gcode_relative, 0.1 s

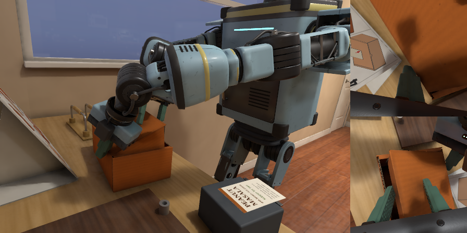R 512 35 143, 38 33 -87, 92 -4 38, 51. L 652 57 92, 22 -44 -87, -51 71 -49, 0. Base. Camera 778 557 346, -53 -79 -29, -84 54 7

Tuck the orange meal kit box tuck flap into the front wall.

T1 G91 G1 X0.0 Y0.0 Z0.0 A0.0 B0.0 C0.0 S50.3
